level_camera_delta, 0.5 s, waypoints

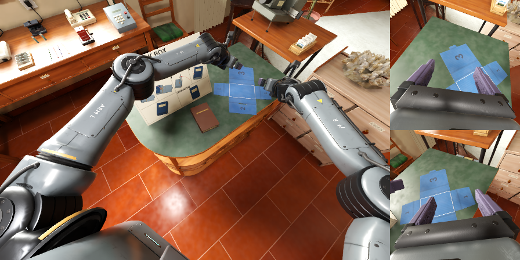R 372 509 491, 18 61 77, 97 0 -23, 94. L 198 508 636, 53 63 57, 73 0 -68, 94. Base. Camera 1488, 0 91 42, 100 0 0

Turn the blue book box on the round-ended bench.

R499567501500500500500 L500568500 B500500500
